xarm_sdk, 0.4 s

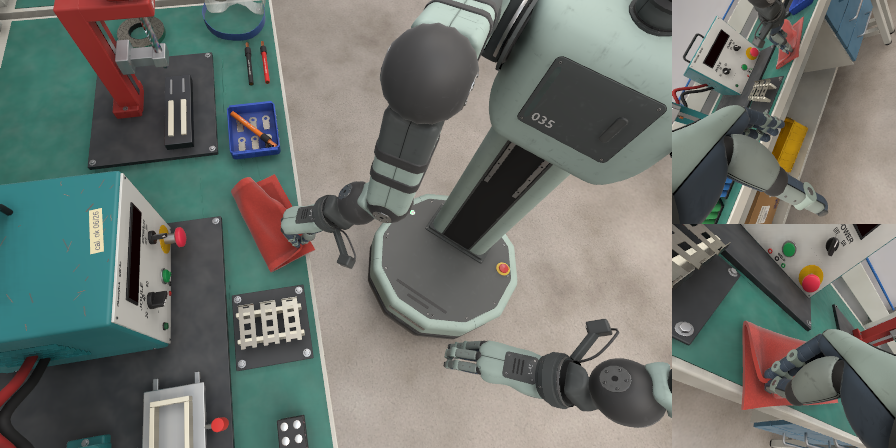R 427 -292 26, 3 -5 -100, 45 -89 6, 0, tips 12 32 105, 20 40 105, 6 40 106, -8 36 47. L 446 92 120, 0 -1 -100, -26 96 -1, 81, tips 13 10 103, 18 -89 104, 3 -89 105, -11 -90 102. Camera 637 -78 760, -35 -22 -91, -58 81 3
right.set_servo_cartesian([427.2, -292.2, 26.2, 176.8, -0.5, 26.5])
right.set_gripper_position(0)
right.move_thumb(12.0, 32.1, 104.7)
right.move_index(20.1, 39.7, 104.8)
right.move_middle(5.6, 39.9, 106.0)
right.move_ring(-8.4, 36.5, 46.6)
left.set_servo_cartesian([446.3, 91.6, 120.4, -179.5, -0.3, -164.8])
left.set_gripper_position(850)
left.move_thumb(12.6, 10.3, 103.3)
left.move_index(17.7, -89.0, 104.3)
left.move_middle(3.4, -89.5, 105.3)
left.move_ring(-10.6, -90.1, 102.1)

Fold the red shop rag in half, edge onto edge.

right.set_servo_cartesian([427.4, -292.8, 19.5, 176.8, -0.5, 26.5])
right.set_gripper_position(6)
right.move_thumb(18.9, 72.1, 78.8)
right.move_index(12.7, 22.0, 94.2)
right.move_middle(2.0, 18.9, 90.7)
right.move_ring(-8.4, 35.9, 47.0)
left.set_servo_cartesian([446.4, 91.5, 120.5, -179.5, -0.2, -164.8])
